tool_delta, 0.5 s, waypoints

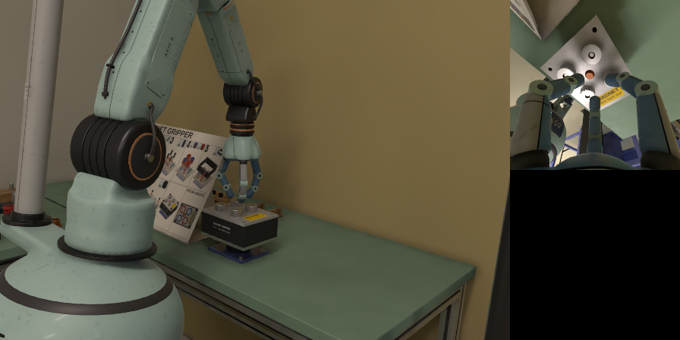R -22 323 1180, 1 100 1, 93 -1 -36, 35, tips 0 -26 147, 22 12 146, -22 13 147. Base. Camera 472, 1 22 98, 100 -5 0

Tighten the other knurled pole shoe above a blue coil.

R482457526501499539499t500500500i499499500m500500500 B500499500
